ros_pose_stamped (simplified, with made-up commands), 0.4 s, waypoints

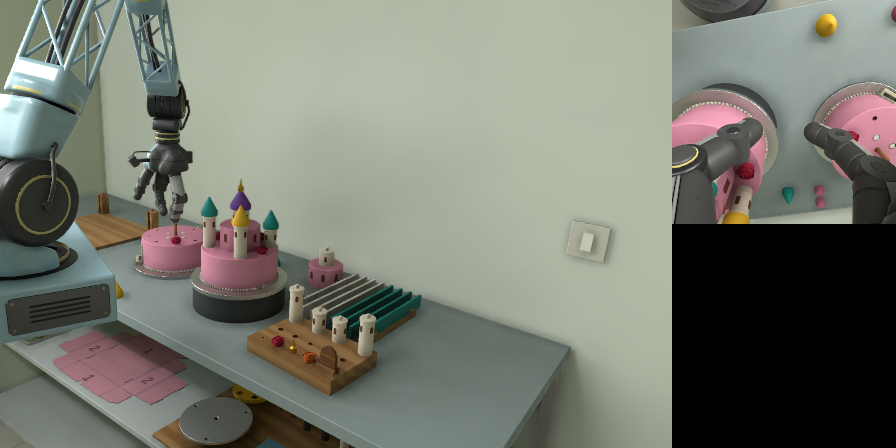R 432 406 244, 0 1 -100, -12 99 1, 40, tips 0 -33 176, 30 125 157, 0 30 178, -30 124 157. Base. Camera -15 -955 658, 56 77 -29, 82 -57 6
pose: {position: {x: 0.4322, y: 0.4061, z: 0.2445}, orientation: {x: 0.059, y: -0.998, z: -0.006, w: 0.002}}
gripper: {position: 0.0401}
thumb: {thumb_x: 0.0000, thumb_y: -0.0332, thumb_z: 0.1760}
index: {index_x: 0.0303, index_y: 0.1246, index_z: 0.1568}
middle: {middle_x: 0.0000, middle_y: 0.0302, middle_z: 0.1782}
ring: {ring_x: -0.0303, ring_y: 0.1244, ring_z: 0.1570}
base: {forward: 0.0000, left: 0.0000, turn_left: 0.000}

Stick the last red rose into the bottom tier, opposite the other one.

pose: {position: {x: 0.4162, y: 0.2626, z: 0.2922}, orientation: {x: -0.011, y: -1.000, z: -0.002, w: 0.002}}
gripper: {position: 0.0396}
thumb: {thumb_x: 0.0000, thumb_y: -0.0333, thumb_z: 0.1765}
index: {index_x: 0.0303, index_y: 0.1247, index_z: 0.1567}
middle: {middle_x: 0.0000, middle_y: 0.0301, middle_z: 0.1783}
ring: {ring_x: -0.0303, ring_y: 0.1245, ring_z: 0.1568}
